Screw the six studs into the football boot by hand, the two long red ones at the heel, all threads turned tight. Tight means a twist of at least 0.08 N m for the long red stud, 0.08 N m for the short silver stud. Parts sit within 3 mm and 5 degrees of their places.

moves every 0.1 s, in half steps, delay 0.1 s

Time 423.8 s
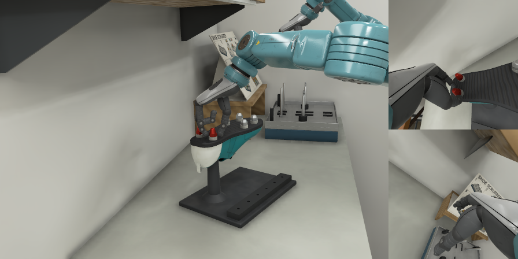C517 R584529581500600500412500547096t515488623i521606624m504606625e661515603 L509565467500600500600500507011t515472624i516435625m507457569e567515401

L500500502500386500500t500498500i500501500m499500505
L502502502500398500500t500496500i500503500e483492595
L502502502500420500500t500501500
L500500502500454500500i500503500
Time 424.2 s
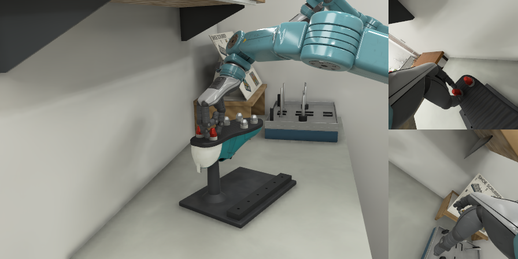C517 R584529581500600500412500547096t515488623i521606624m504606625e661515603 L509565467500600500567500574009t515471624i516436625m506457574e563511420

Lt500502500i500503500
Lt500499500i499499500
Lt500494499i500503499m500500499
Lt501490498i501507498m500500497
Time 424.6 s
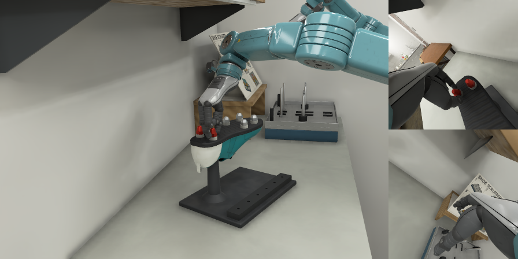C517 R584529581500600500412500547096t515488623i521606624m504606625e661515603 L509565467500600500557500582010t515472624i516437625m506457574e562511426

Lt501490498i501508498
Li501508498m500500497
L500500500500516498500t500492498m500500497
L500500500500542498500i501508498m500500497
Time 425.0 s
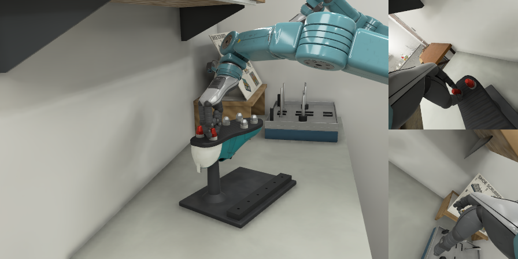C517 R584529581500600500412500547096t515488623i521606624m504606625e661515603 L509565468500600500558500582005t515468624i516439625m506457571e562511426

L500500498500572500500t500492498m500500497e512494433
L502500498500592500500t501491498i501509498m500500497
L502500500500604500500
L500502500500606500500i501509497m500500497
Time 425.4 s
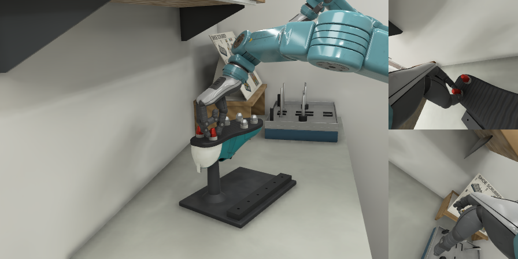C517 R584529581500600500412500547096t515488623i521606624m504606625e661515603 L509565468500600500592500540005t516468624i516439625m506456567e564511414

L500502498502598500500e525524418
L500502498502582500500t500492498
L500500498500538500500t500496499i501504499
L500500498500482500500t499500500i500500501m500500501
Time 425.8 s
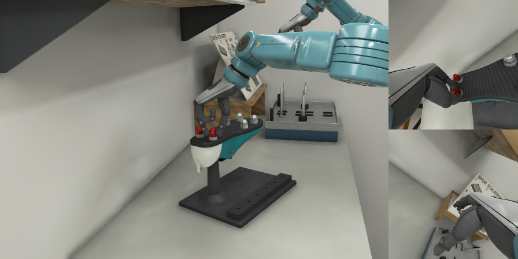C517 R584529581500600500412500547096t515488623i521606624m504606625e661515603 L509565468500600500598500478005t516468624i516439625m506456565e568516398

L500502500500436500500t500501500i500499500
L500502500500408500500t500502500i500498500e478476569
L500500500500396500500t500502500i499498500m500500501
L500500500500392500500t500501500i500499500m500500503e478478600
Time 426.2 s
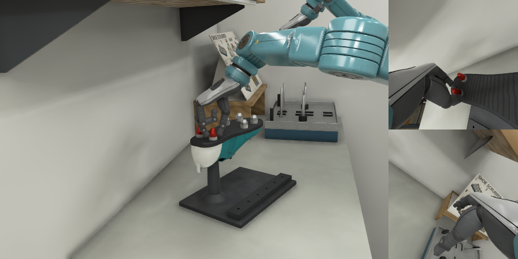C517 R584529581500600500412500547096t515488623i521606624m504606625e661515603 L509565467500600500597500525008t515470624i516437625m506456566e566514405

L500500502500402500500t500498500i500502500m500500508
L500498502498418500500t500493499i501506499m500500506
L500500500498446500500t500489497i501510497m500500501
L500500500500474500500t501490497i501510497m500500497
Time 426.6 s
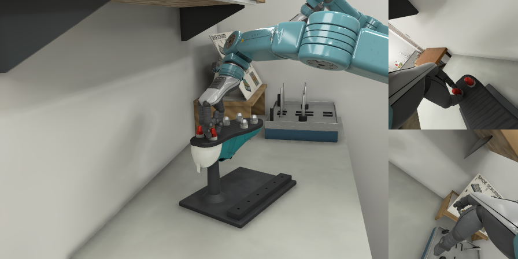C517 R584529581500600500412500547096t515488623i521606624m504606625e661515603 L509565468500600500562500579006t515469624i516438625m506457572e563511423

Lt501490497i501510497
Lt502490497m500500497
Lm500500497
L500500500500508500500t502486496i502512496m500500497
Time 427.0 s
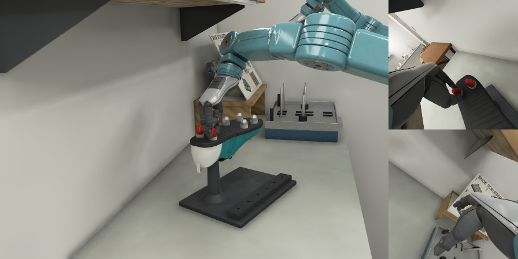C517 R584529581500600500412500547096t515488623i521606624m504606625e661515603 L509565467500600500556500583005t515468624i516440625m506457568e562512426

L500500500500536500500t503479493i504520492m500500497
L500500500500564500500t503475491i504523490e511494439
L500500500500578500500i504524490m500499498
L498500500500582500500t505476490m500499498
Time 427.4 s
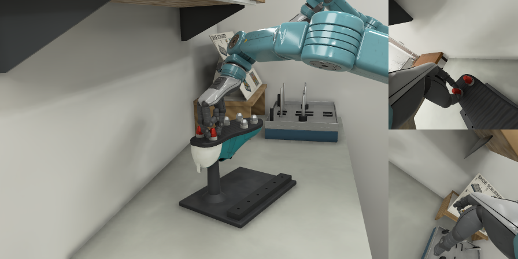C517 R584529581500600500412500547096t515488623i521606624m504606625e661515603 L510565467500600500579500562002t513466624i522441625m506456565e563511420

L498498500500582500500e519508425
L500498498502578500500t508476491i503523490m500499499
L500500498502570500500
L500500500500562500500t504477491i504522491
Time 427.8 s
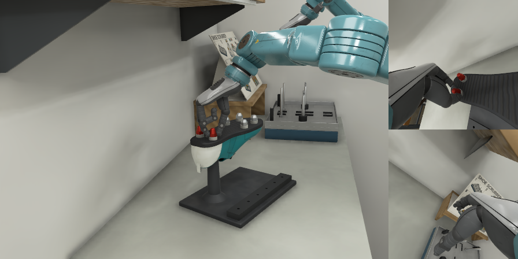C517 R584529581500600500412500547096t515488623i521606624m504606625e661515603 L509565467500600500600500509004t516467624i517440625m506455563e566513405

L499500504500554500500
L501500504502550500500t501478492i498521491
L500500502500546500500
L497500496500540500500t505483494i494513494e507504484
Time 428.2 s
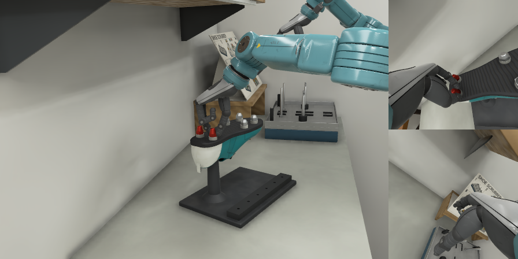C517 R584529581500600500412500547096t515488623i521606624m504606625e661515603 L510565468500600500596500470001t515465624i521443625m506455563e569517397

L494500491500530498500i500512495
L494500489500522498500t505485495i501510496
L496500489500512500500t504484494i502512495
Lt503483494i502513495
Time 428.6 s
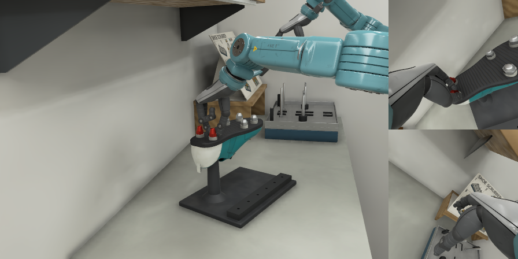C517 R584529581500600500412500547096t515488623i521606624m504606625e662515603 L510565469500600500587500450002t518466624i516442625m506455563e570518394

Lt502483494
L494500491t501481493i503517493
L500500498500500500500
hold
hold
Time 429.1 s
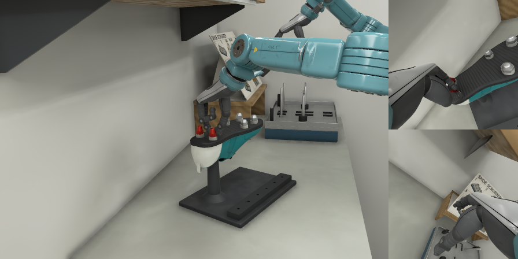C517 R584529581500600500412500547096t515488623i521606624m504606625e661515603 L510565469499600501586501448001t518464623i517442625m506455563e570519394

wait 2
L500500500500500500500
hold
Lt502480493i503518493
hold
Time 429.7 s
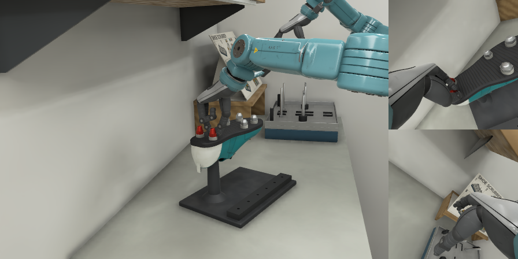C517 R584529581500600500412500547096t515488623i521606624m504606625e661515603 L510565469499600501585502448000t518464623i517443624m506455563e570519393

Lt501487496i501512496
Lt500497499i499502499
Lt500501500i499498500
Lt500502500i499498500
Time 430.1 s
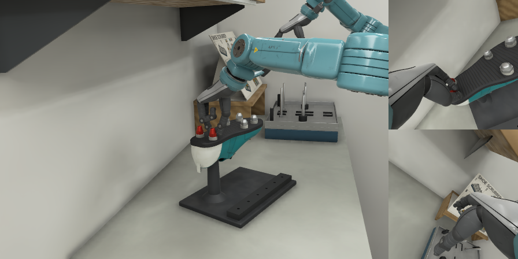C517 R584529581500600500412500547096t515488623i521606624m504606625e661515603 L510565469499600501585501448001t517465624i517442625m506455563e570519394

Lt500502500i499498500
Lt500502500i499497500
Lt499505500i499494500m500500502
Lt498506500i499493500m500501506
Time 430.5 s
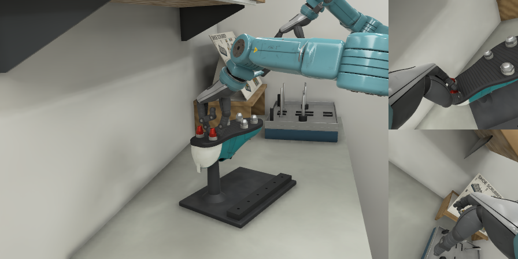C517 R584529581500600500412500547096t515488623i521606624m504606625e661515603 L510565469499600501586501448005t517467624i516439625m506455563e570519394

Li499495500m500501504
Lm500501507
hold
Lm500500505
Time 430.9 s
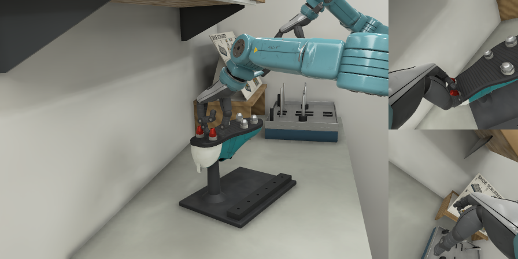C517 R584529581500600500412500547096t515488623i521606624m504606625e661515603 L510565469499600501586501448012t516473624i515434625m506456570e570519394

hold
Lm500500502
Li500500501
L500500500500498500500i500499501
L497500496498472498500t500498500i500501500
L494500491498440498500t500500501i500501500
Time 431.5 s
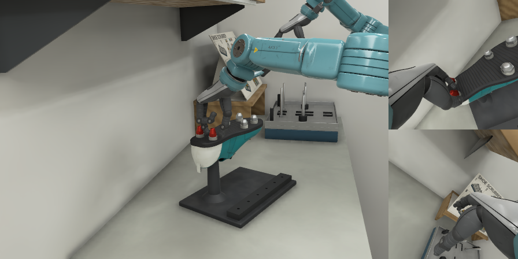C517 R584529581500600500412500547096t515488623i521606624m504606625e661515603 L510565469500600501587501450013t516473624i515433626m507456574e570519394

L494500491498422498500
L495500495500418500500e485470550
L498500498500418500500
L498498498500418500500
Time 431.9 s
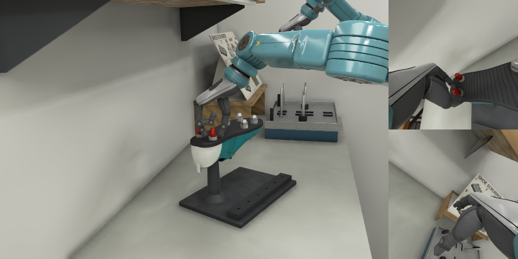C517 R584529581500600500412500547096t515488623i521606624m504606625e661515603 L509565467500600500600500502013t516473625i515434626m507456574e568515400

L500500498500418500500
L500500500500418500500
L500500500498418500500e486490578
L500500500498418500500t500500499
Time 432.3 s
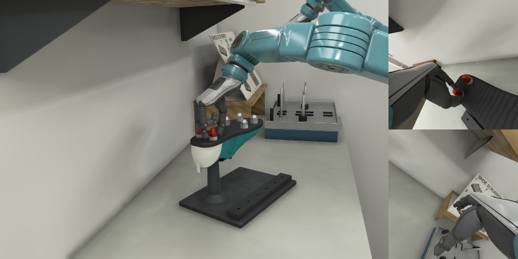C517 R584529581500600500412500547096t515488623i521606624m504606625e661515603 L509565467500600501582499558013t516473625i515434626m507456574e564512414

L500500500498442500500
L500502500500474500500
hold
Li500502500
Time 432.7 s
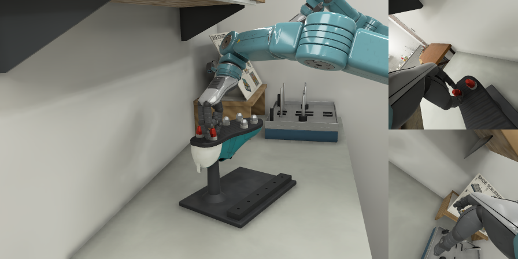C517 R584529581500600500412500547096t515488623i521606624m504606625e661515603 L509565467500600500558500582013t516473624i515434626m507456574e562511426

Lt499496500i500506500
hold
Li500505499
Lt500497499i500504498
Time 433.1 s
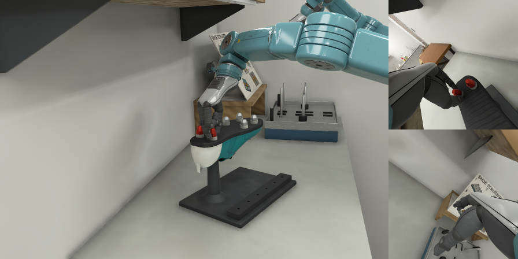C517 R584529581500600500412500547096t515488623i521606624m504606625e661515603 L509565467500600500558500582008t515471624i515439626m507456574e562511426

Lt501489497i502511496m500500498
Lt502480493i503518492m500500497
Lt503476491i504522491m500500497
Lm500500497
L500498500500510500500t502476491m500500497
L500498500500524500500m500500497
L498500500500532500500m500500497
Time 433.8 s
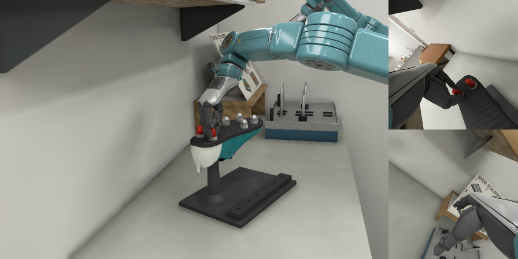C517 R584529581500600500412500547096t515488623i521606624m504606625e661515603 L509565467500600500560500580005t516469624i517442625m507456570e562511425

L498500500500534500500e507494470
L498500500500532500500m500500497
L498500500500528500500
L498500500502524500500i504522490m500500497
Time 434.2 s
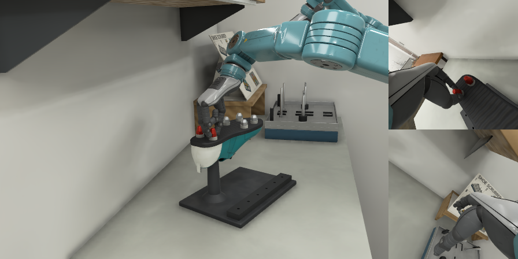C517 R584529581500600500412500547096t515488623i521606624m504606625e661515603 L509565467500600499576500565005t519469624i516442625m507456567e563511419

L498500500502518500500
L498500500500512500500t496477491m500499498
hold
hold
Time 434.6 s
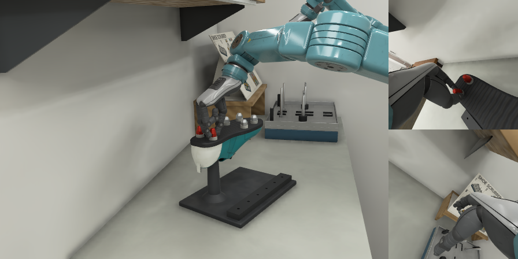C517 R584529581500600500412500547096t515488623i521606624m504606625e661515603 L509565467500600500584500554005t520469624i516442625m507456564e564511415

hold
Lt496485495i503515494
Lt499496499i501504499
Lt500501500i500499500
Lt500501500i500498500
Lt500501500i500498500
Lt500502500i500498500
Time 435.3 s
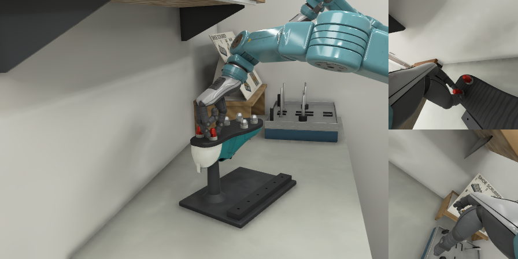C517 R584529581500600500412500547096t515488623i521606624m504606625e661515603 L509565467500600500584500554009t521471624i516440625m507455563e564511415

Lt500503500i500497500
hold
Lt498501500i499497500m500500502
Lt496499500i499497500m500499504
Lt496499500i500497500m500500505
Lt497499500m500503506
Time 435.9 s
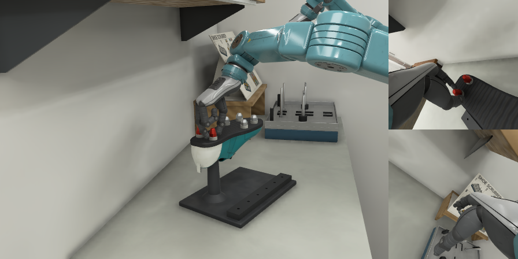C517 R584529581500600500412500547096t515488623i521606624m504606625e661515603 L509565467500600500584500554013t519474624i515436625m507455565e564511415

Lt498500500m500503505
hold
Lm499500502
L500498500t499502500i499497500
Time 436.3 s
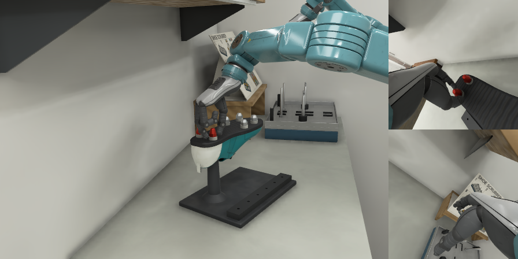C517 R584529581500600500412500547096t515488623i521606624m504606625e661515603 L509565467500600500584500554013t516474624i516434625m507458571e564511415

L500492500m500499502
L500484500
L500472500500502500500m500499502
L502460500500506500500t500502500i500498500
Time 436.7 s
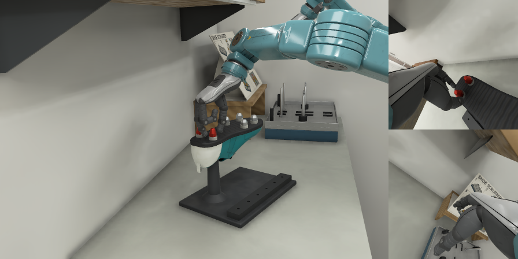C517 R584529581500600500412500547096t515488623i521606624m504606625e661515603 L509563467500600500585500553016t515475624i515431625m507457573e564511415

L512456488500514500500t500507500i500493500
L527458469500522500500t500507500e524484443
L545472445500530500500
L558486430500536500500t500501500i500499500
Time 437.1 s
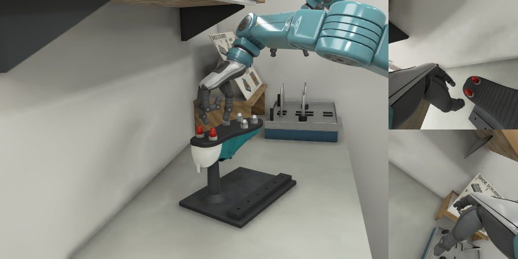C517 R584529581500600500412500547096t515488623i521606624m504606625e661515603 L513554463500600500590500543025t515481624i515425625m506456574e567508410

L563496423500542500500t500506500i500495500
L565498423500544498500t500511500i500490500
L562498427500546498500t500516500i500485500
L553496437500546498500t500518500i500483500
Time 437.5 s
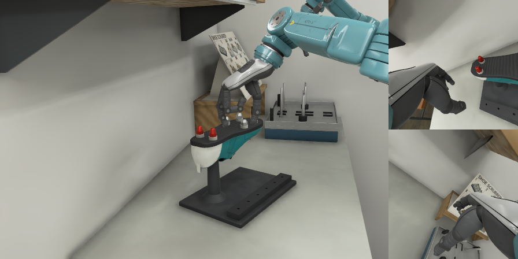C517 R584529581500600500412500547096t515488623i521606624m504606625e661515603 L526553447500600500599500514037t515489624i515417625m506456574e577515386

L543498449500542500500t500518500i500483500
L533500461500538500500t500515499i500486499
L523500471500534498500i500492498
L515498481500526498500t500504499
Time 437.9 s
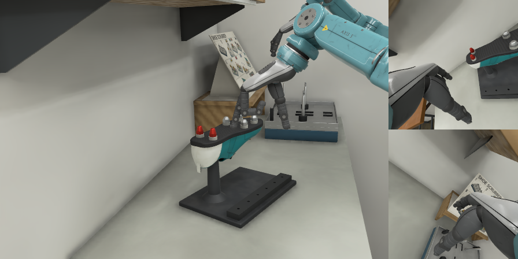C517 R584529581500600500412500547096t515488623i521606624m504606625e661515603 L534553437499600500599501484068t515510624i515396624m506456574e588528371

L508498490500516498500
L503500495
hold
L500500500500500500500
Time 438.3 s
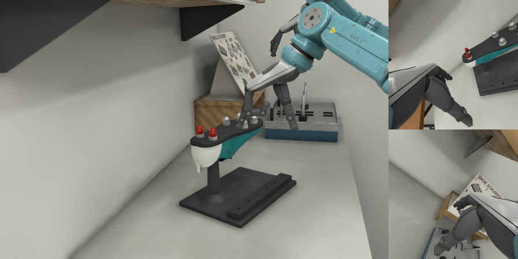C517 R584529581500600500412500547096t515488623i521606624m504606625e661515603 L536553435500600500597500474070t515512623i515399625m506456574e591532368

hold
hold
hold
hold
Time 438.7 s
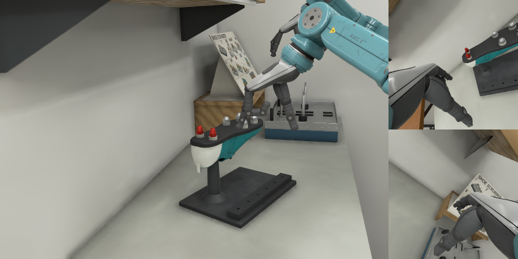C517 R584529581500600500412500547096t515488623i521606624m504606625e661515603 L536553435500600500597500474070t515512623i515399625m506456574e591532368

hold
hold
hold
hold
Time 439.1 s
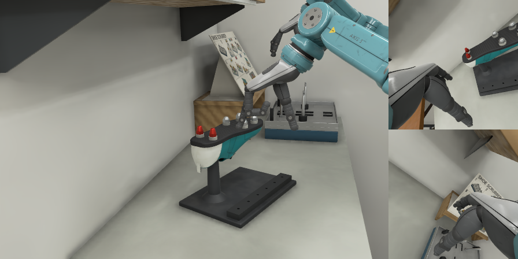C517 R584529581500600500412500547096t515488623i521606624m504606625e661515603 L536553435500600500597500474070t515512623i515399625m506456574e591532368

done
